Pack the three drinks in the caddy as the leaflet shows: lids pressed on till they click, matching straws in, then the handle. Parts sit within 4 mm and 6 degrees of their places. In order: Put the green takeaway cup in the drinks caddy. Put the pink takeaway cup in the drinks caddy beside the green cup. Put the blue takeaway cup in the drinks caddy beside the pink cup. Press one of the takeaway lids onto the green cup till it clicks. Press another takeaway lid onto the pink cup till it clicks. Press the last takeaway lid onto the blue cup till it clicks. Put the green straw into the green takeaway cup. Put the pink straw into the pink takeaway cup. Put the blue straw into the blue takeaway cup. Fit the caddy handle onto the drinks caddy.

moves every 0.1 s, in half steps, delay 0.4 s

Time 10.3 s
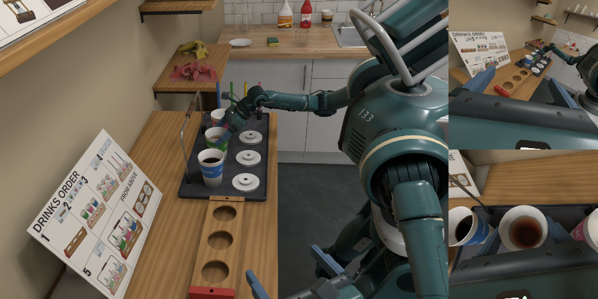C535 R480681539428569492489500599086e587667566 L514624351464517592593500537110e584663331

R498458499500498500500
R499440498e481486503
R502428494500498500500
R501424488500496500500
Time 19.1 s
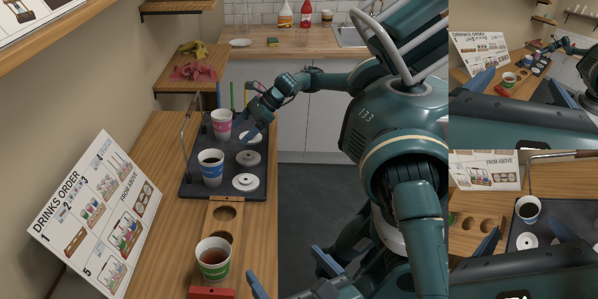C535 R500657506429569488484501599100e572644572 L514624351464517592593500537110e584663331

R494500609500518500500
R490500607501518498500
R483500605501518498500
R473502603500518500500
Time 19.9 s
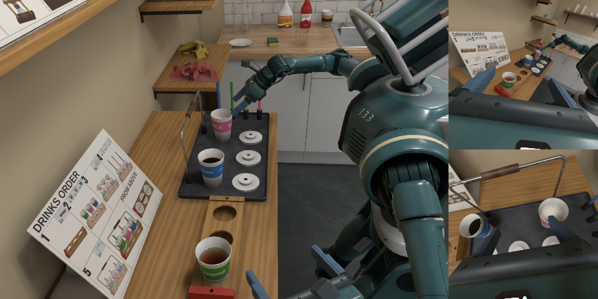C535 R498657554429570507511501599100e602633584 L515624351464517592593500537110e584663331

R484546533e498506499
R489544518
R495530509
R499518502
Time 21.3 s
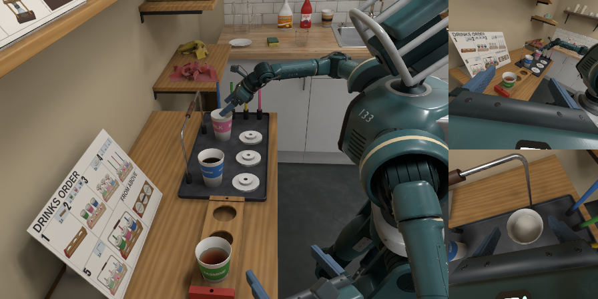C535 R489670575429569514519500598100e601636584 L514624351464517592593500537110e584663331

R496530501
R499514502
R500506500
hold
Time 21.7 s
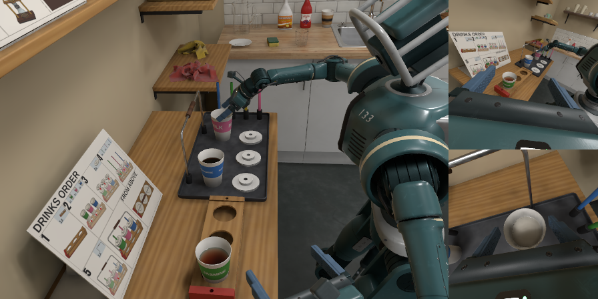C535 R486677575429570514519500598100e598639583 L514624351464517592593500537110e584663331

hold
R500498500500500500482
hold
hold
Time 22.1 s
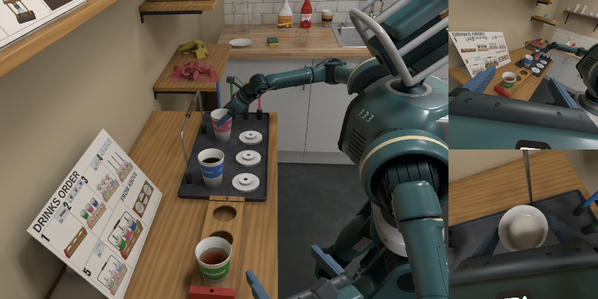C535 R485681575429569514519500598100e597641582 L514624351464517592593500537110e584663331

hold
hold
hold
R500500500500500500493
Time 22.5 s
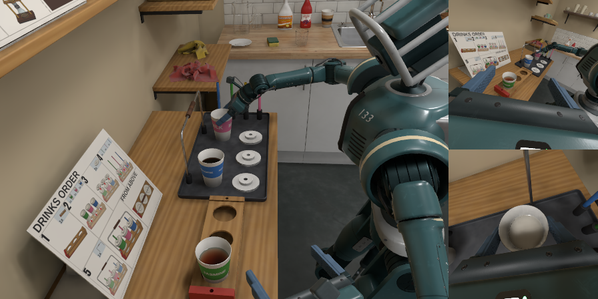C535 R485681575429569514519500598088e597641582 L514624351464517592593500537110e584663331

R500500500500500500504
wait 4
R500492500
R500482500
R500460500
R501442498
R499426496501498502500
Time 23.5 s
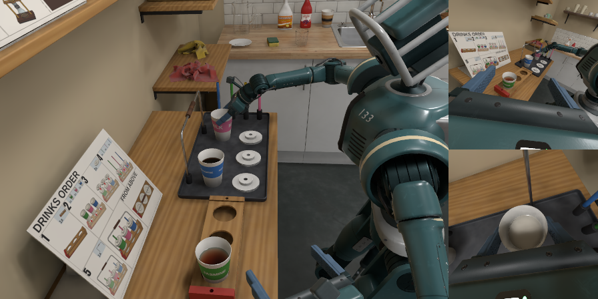C535 R485681575429569514519500598086e597641582 L514624351464517592593500537110e584663331

R499422489501494502500
R499422483500492500500
R501428475500492500500
R499434466499492502500
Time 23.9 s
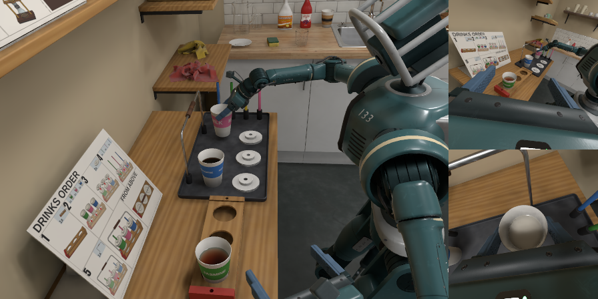C535 R485672575430570514519500598086e597638583 L514624351464517592593500537110e584663331

R499442460499490502500
R499452452500490500500e482484499
R499458444500490500500e476490495
R500468435500488500500e474496495
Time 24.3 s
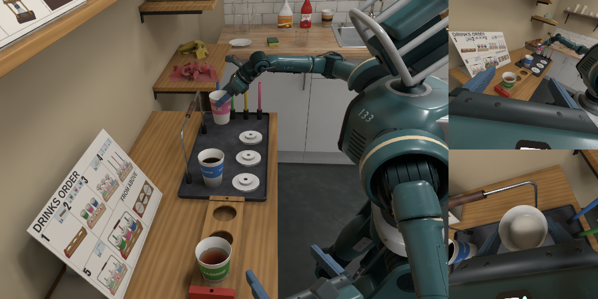C535 R485656571429569510514500599086e595635583 L514624351464517592593500537110e584663331

R499476429500488500500e469504491
R498484418500486500500e464508488
R498490410499486502500e464502488
R499496402500484500500e457506484
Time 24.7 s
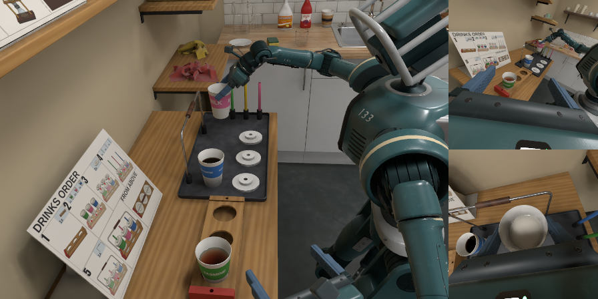C535 R485646561428569505507500600086e591633583 L514624351464517592593500537110e584663331

R498498396500484500500e448510477
R498500391500484500500
R500504390500482500500
R501502388499482502500
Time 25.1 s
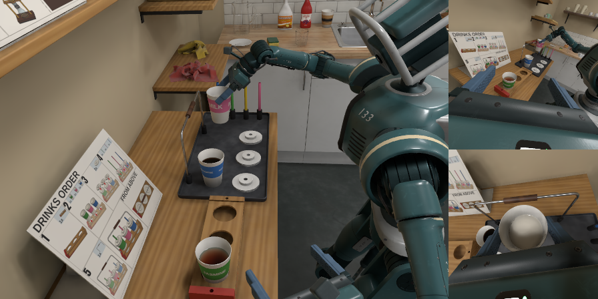C535 R484643541428569497496500600086e581634579 L514625351464517592593500537110e584663331

R499502387498482501500
R498502389500482500500
R500502390500482500500
R501500388500482500500
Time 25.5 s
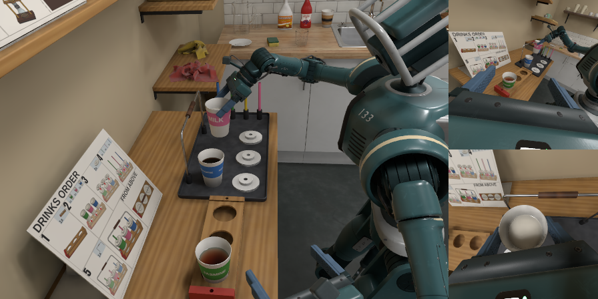C535 R484643520429570489484500599086e571636574 L514624351464517592593500537110e584663331

R500500390500482500500
R500502390498482499500
R500502390498482499500
R500502390499484502500
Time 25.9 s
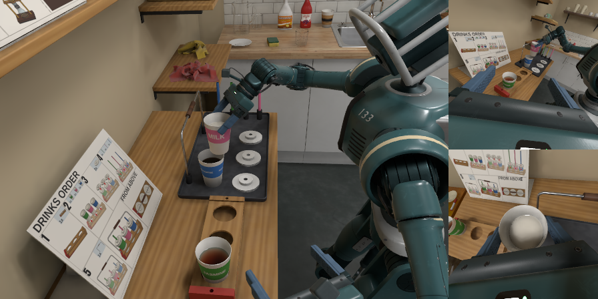C535 R484644495431570479471500596086e558638564 L514624351464517592593500537110e584663331

R500502392499484502500
R500506396500484500500
R501510402500484500500
R500516411500484500500
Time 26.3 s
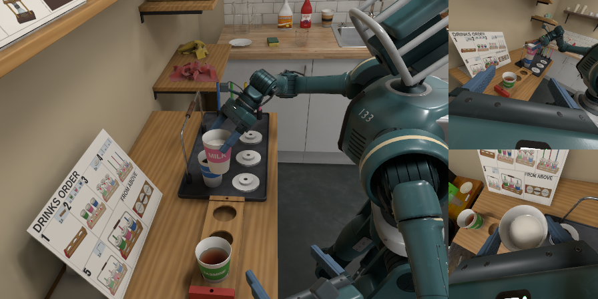C535 R483645468435570469457500590086e543638546 L514624351464517592593500537110e584663331

R500524419500488500500
R501532432500490500500
R500538442498492501500
R499546458498494501500
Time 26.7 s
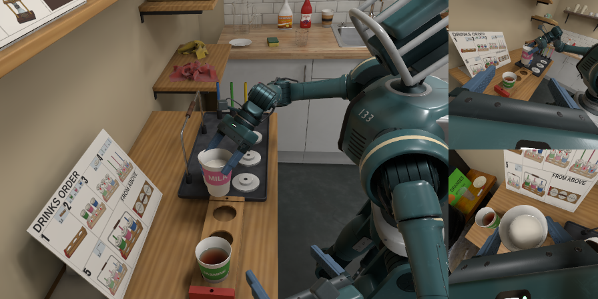C535 R483647447439570463448500585086e538638534 L514624351464517592593500537110e584663331

R500552469500496500500
R502550480
R501542488
R501528496
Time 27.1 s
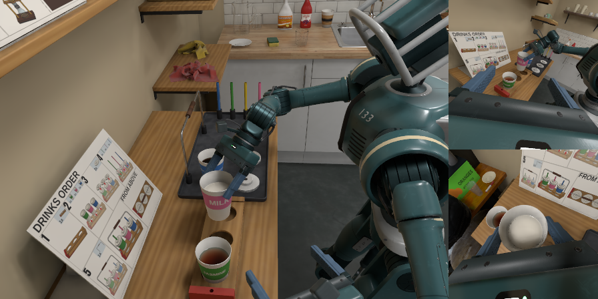C535 R483654431442570458441500581086e535641522 L514624351464517592593500537110e584663331

R500516500
R499506502
hold
hold
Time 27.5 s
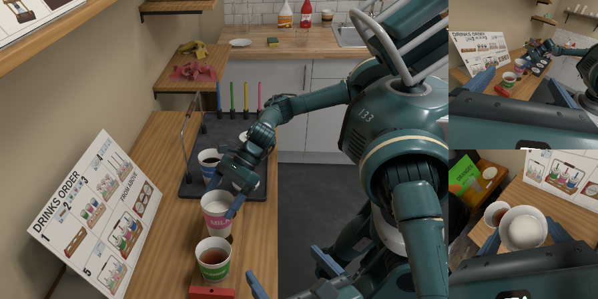C535 R483665426443570457440500580086e536646519 L514624351464517592593500537110e584663331

hold
hold
R502506499
R502518499
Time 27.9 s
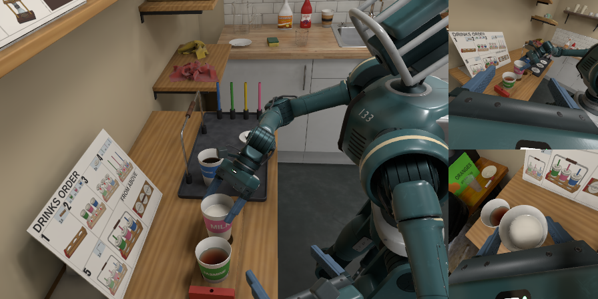C535 R483667426443570457440500580086e537647519 L514624351464517592593500537110e584663331

R500530500
R500540500501500498500
R500540500
R500536500
